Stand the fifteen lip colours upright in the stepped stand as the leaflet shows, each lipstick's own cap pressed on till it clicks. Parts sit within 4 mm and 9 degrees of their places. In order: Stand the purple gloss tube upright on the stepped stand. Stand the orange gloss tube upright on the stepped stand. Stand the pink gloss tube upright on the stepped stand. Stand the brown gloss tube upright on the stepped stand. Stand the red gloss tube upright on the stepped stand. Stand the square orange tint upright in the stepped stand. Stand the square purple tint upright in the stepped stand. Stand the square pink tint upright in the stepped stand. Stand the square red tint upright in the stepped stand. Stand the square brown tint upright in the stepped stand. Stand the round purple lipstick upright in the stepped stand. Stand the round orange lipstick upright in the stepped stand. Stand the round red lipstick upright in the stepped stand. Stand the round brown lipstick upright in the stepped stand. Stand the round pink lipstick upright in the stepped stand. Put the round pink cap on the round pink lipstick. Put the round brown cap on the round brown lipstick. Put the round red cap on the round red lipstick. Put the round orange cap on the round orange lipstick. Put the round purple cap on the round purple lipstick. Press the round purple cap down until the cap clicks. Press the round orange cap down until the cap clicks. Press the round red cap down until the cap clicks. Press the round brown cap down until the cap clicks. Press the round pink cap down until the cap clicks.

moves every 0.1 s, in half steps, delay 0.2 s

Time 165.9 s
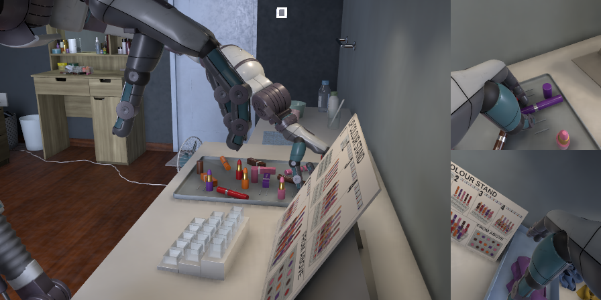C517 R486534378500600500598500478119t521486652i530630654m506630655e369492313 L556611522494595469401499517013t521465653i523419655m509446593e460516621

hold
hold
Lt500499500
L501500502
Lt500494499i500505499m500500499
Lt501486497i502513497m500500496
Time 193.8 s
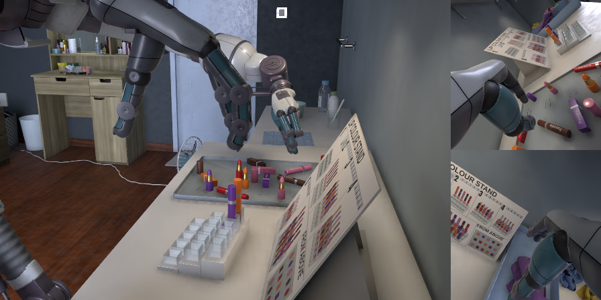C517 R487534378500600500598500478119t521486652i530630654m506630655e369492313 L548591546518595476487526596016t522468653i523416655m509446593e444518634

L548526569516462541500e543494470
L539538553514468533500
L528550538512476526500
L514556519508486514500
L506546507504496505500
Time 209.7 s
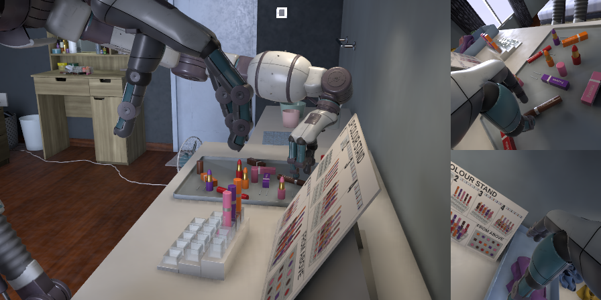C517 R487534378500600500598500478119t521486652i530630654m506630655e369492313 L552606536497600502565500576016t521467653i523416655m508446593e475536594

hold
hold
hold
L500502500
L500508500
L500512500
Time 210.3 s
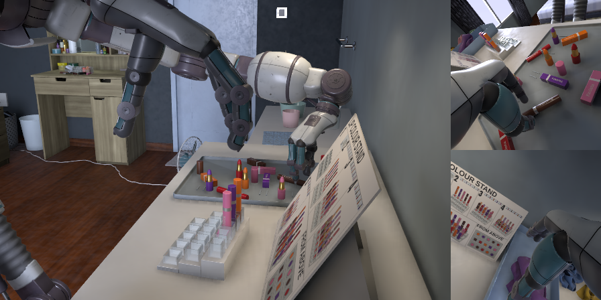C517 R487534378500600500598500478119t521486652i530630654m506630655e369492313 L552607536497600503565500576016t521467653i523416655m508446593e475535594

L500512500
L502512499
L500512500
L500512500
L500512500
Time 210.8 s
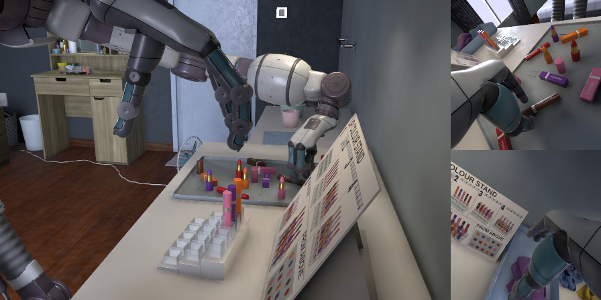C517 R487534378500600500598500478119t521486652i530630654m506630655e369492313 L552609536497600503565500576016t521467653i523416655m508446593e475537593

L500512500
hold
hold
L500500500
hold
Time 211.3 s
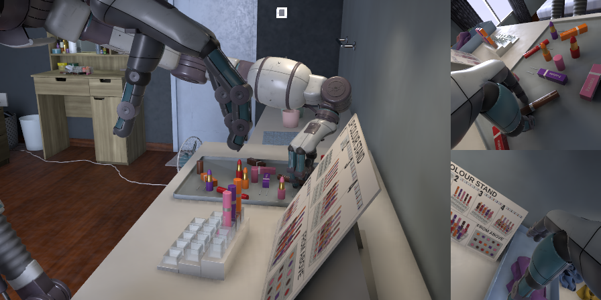C517 R487534378500600500598500478119t521486652i530630654m506630655e369492313 L552612536497600503565500576016t521467653i523416655m508446593e475537592

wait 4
Lt500499500i500502500
Lt500497500i500504500
hold
Lt500497500i500504500
Lt500497500i500504500
Li501504500
Lt500498500i501505500
Lt500497500i501504500
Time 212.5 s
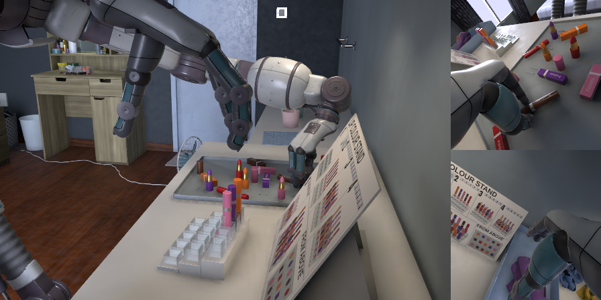C517 R487534378500600500598500478119t521486652i530630654m506630655e369492313 L552612536497600503565500576009t522463653i523422655m508446593e475537592

Li500504500
Lt500497500i500505500
Lt500497500i500502500
Lt500499500i500502499
Lt500496499i501505498m500500497
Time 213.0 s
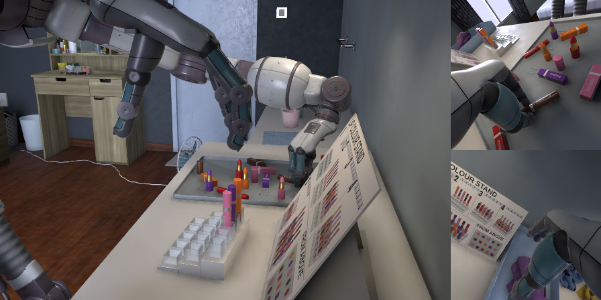C517 R487534378500600500598500478119t521486652i530630654m506630655e369492313 L552611536497600503565500576004t522461653i524427655m508446593e475537592

Lt500492498i501509497m500501496
L500496500
L500482500t501491498m500500496
L499460498i501508498m500500496
L496436495m500500496
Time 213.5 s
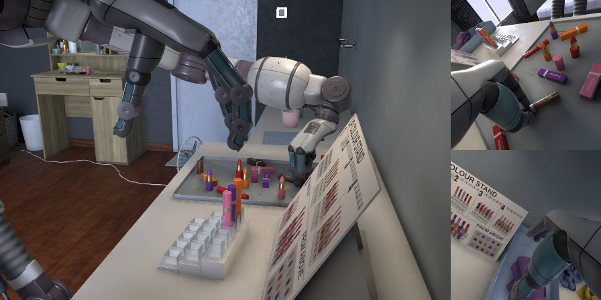C517 R487534378500600500598500478119t521486652i530630654m506630655e369492313 L552611536497600503565500576002t521460653i524428654m508447589e475537593

L487418485500498494500m500500496
L473408464499494482500
L454410443498490471500m500500496e460470575
L440420426497488463500e454472576
L431434416496486459500m500500497e455478566
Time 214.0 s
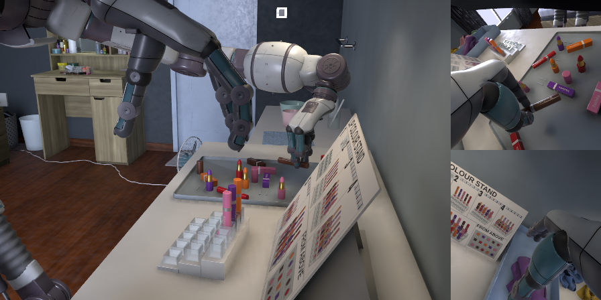C517 R487534378500600500598500478119t521486652i530630654m506630655e369492313 L549592531506600503563494578002t521459653i524428655m508446583e470531604

L427448409494486460500m500499498
L428456405494488460500
L427466401495490462500m500498498
L426470399495490464500
L424478399496488466500
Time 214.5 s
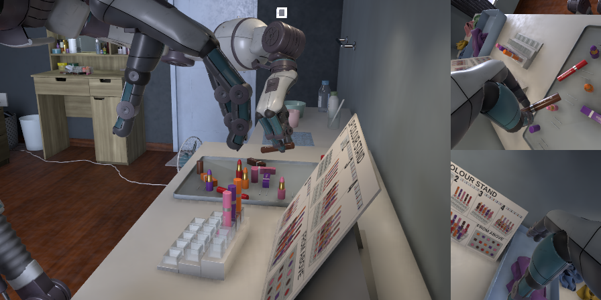C517 R486534378500600500598500478119t521486652i530630654m506630655e369492313 L533577508541591505547474584002t521459653i524428655m509445580e462528615

L424484398496488466500
L423486396495490464500
L425488397495490464500e531546436
L425492397495490464500
L425496397497488463500
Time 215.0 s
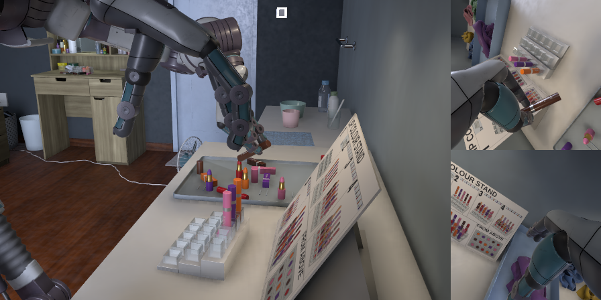C517 R487534378500600500598500478119t521486652i530630654m506630655e369492313 L514571482567574509528464589003t521459653i524428655m509444578e467536605

L425502395499488461500
L427508395498486457500
L429514396498484452500
L436522398498484451500
L452536402499484448500e489570357
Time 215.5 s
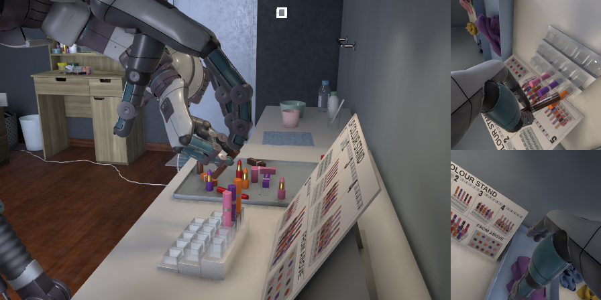C517 R487534378500600500598500478119t521486652i530630654m506630655e369492313 L497570456587547516504460592003t521459653i524428655m509444578e474557572

L479548415498486452500e487550385
L517552439499492469500e491524436
L545548462500496487500e497506476
L549536481
L533526492502502499500
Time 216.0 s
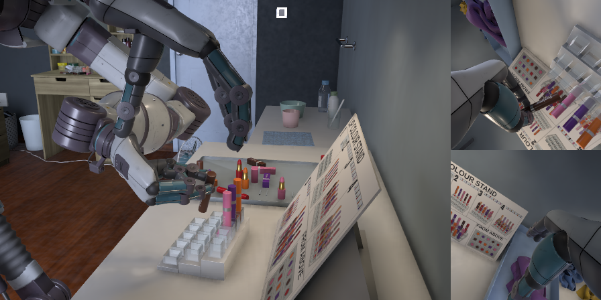C517 R486534378500600500598500478119t521486652i530630654m506630655e369492313 L493578435595515527480465592003t521459653i524428655m509444578e471568548

L518514497
hold
hold
hold
hold
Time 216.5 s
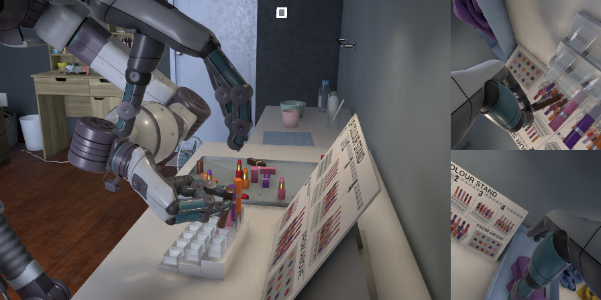C517 R487534378500600500598500478119t521486652i530630654m506630655e369492313 L498582433595514526480465591003t521459653i524428655m509444578e472568549

hold
L502504499t502491498
L503508497
L503510497500498500500
L501510498
L501508498
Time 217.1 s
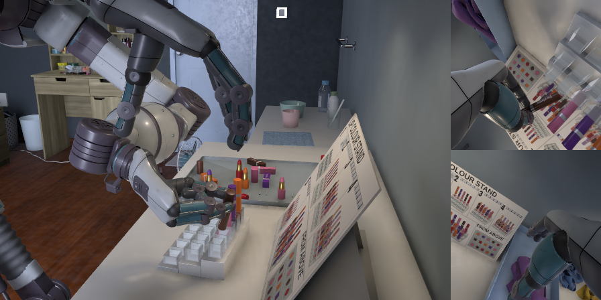C517 R487534378500600500598500478119t521486652i530630654m506630655e369492313 L499583433595514527480465591003t521459653i524428655m509444578e471568549

L502504493
L505502490
L505502488
L504502493498500499500
L500502500491500497500
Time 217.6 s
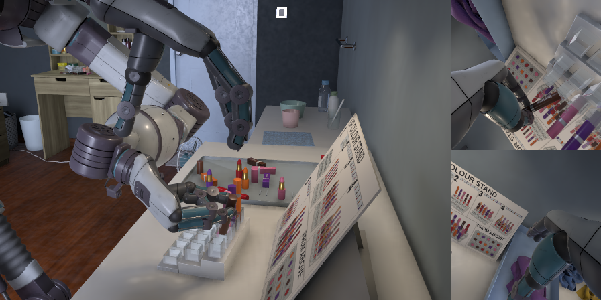C517 R487534378500600500598500478119t521486652i530630654m506630655e369492313 L500585431595514527479465591003t521459653i524428655m509444578e471569547

L497504509485502492500
L493504512484502490500
L493502512485500492500
L495502510485500492500e493506519
L495502510485500492500t504492498
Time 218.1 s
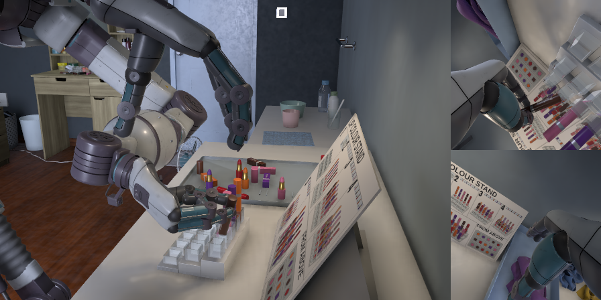C517 R487534378500600500598500478119t521486652i530630654m506630655e369492313 L499585433596512526478476595002t521459653i524428655m509444578e468571551

L495502510487500491500
L493502511487500491500
L493504511487500491500
L493504511488500493500
L495504510489500493500
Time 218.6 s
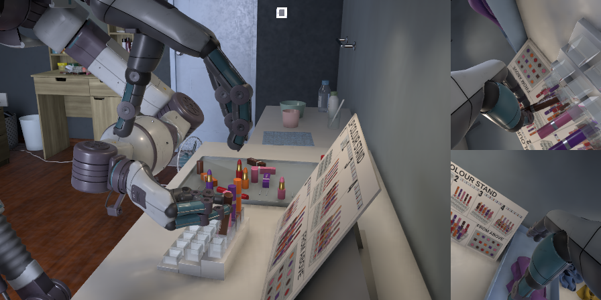C517 R487534378500600500598500478119t521486652i530630654m506630655e369492313 L497586435597508524476490597003t522459653i524428655m509444578e466573556

L497506509489500493500
L497508509489500493500
L495508510490500495500
L496510507493500496500
L497510505495500497500
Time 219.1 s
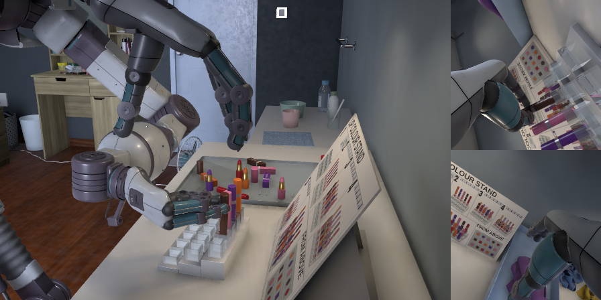C517 R487534378500600500598500478119t521486652i530630654m506630655e369492313 L496587438597505524476501597003t522459653i524428655m509444578e463575560

L499512502497500497500
L498512501
L500508500498502499500t501491497
L500502500e504496501
L500502500500500500500e506494498
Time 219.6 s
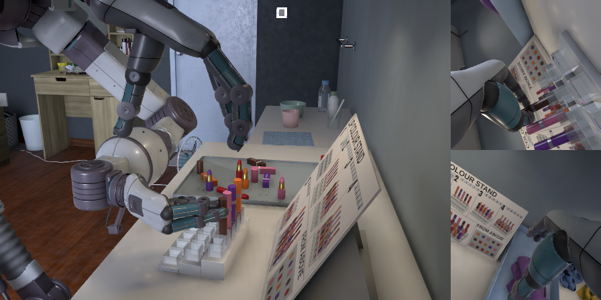C517 R487534378500600500598500478119t521486652i530630654m506630655e369492313 L496590438597504523476504597003t523459653i524428655m509444578e461577561

L500500500
Lt501493498i501506498
Lt500497499i500503499
L500500500t500501500i500499500
hold
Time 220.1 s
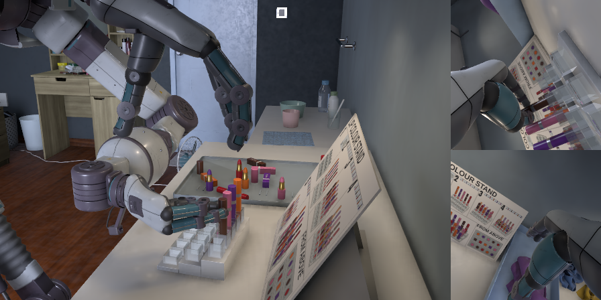C517 R487534378500600500598500478119t521486652i530630654m506630655e369492313 L496590438597504523476504597003t522459653i524428655m509444578e462576561

Lt500501500i500499500
Li500499500
Lt500502500i499498500
Lt500506500i499493500m500500502
Lt500508500i499490500m500501506
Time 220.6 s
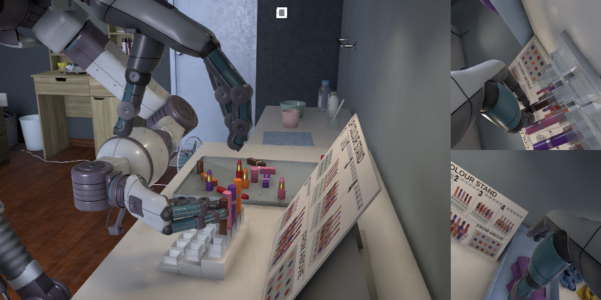C517 R487534378500600500598500478119t521486652i530630654m506630655e369492313 L496590438597504523476504597006t522461653i524426655m509444578e462576561

Lt500506500i499492500m500502510
Lt499502500m500501505
Lm500502505
Lm500501504
hold
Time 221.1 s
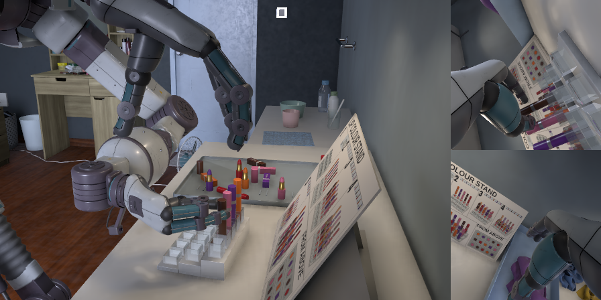C517 R487534378500600500598500478119t521486652i530630654m506630655e369492313 L496590438597504523476504597017t521468653i523416655m509446587e462576561

Lm500500503
Lm500499502
L500502500m500499502
Lm500499502
hold
hold
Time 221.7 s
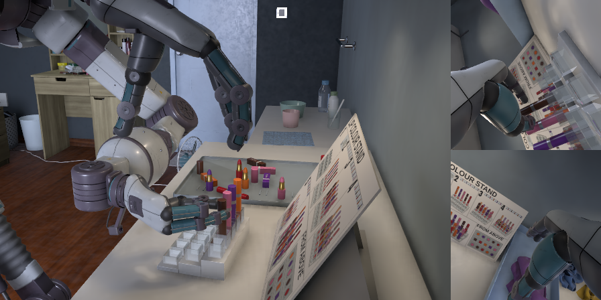C517 R487534378500600500598500478119t521486652i530630654m506630655e369492313 L496590438597504523476504597016t521468653i523416655m509446592e462576561

hold
L500486500
L500466500
L500442506496496501500
L501426516490492503500e510490497
L502432529476482505500e500504492
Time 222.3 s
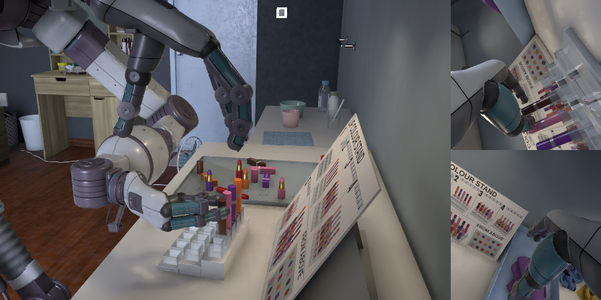C517 R487534378500600500598500478119t521486652i530630654m506630655e369492313 L496585438597504524476504597016t521468653i523416655m509446593e463575561

L506448540462470507500e481522487
L504468547455464511500e466538483
L505476553455462511500e464536486
L505484559455462509500e449548490
L504488563455462509500e414570492
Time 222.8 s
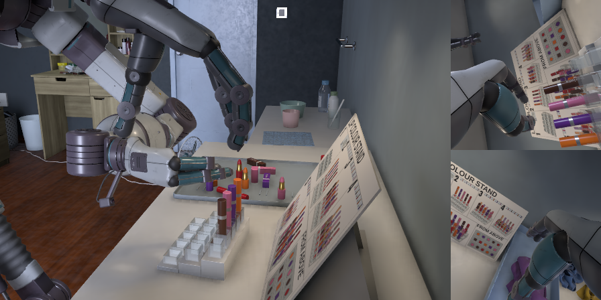C517 R487534378500600500598500478119t521486652i530630654m506630655e369492313 L496572448589520541455528585016t521468653i523416655m509446593e458580559

L504496570455462509500e380588490
L506498575455462509500e362588485
L505502580455462509500e355582474
L506504584457462509500e366566471
L507510588457462509500e415536488
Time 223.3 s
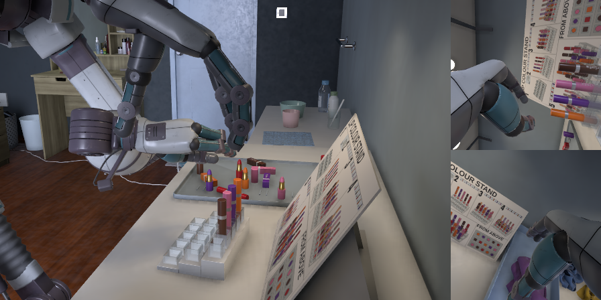C517 R487534378500600500598500478119t521486652i530630654m506630655e369492313 L497571467569549553428550549016t521468653i523416655m509446593e429600555

L509512587457462509500e457514504
L509514587457462509500e466510506
L509518585455462511500e460514497
L506520584455462511500e454514493
L505524580457462511500e453514489
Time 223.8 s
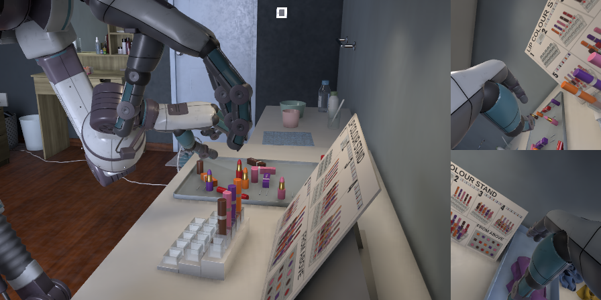C517 R487534378500600500598500478119t521486652i530630654m506630655e369492313 L498574489546575547415552501016t521468653i523416655m509446593e413606554

L506530577457462511500e452514485
L507536573455462511500e452514479
L506540569455462511500e450514473
L505544565455462509500e450514465
L503550560455462511500e448512459
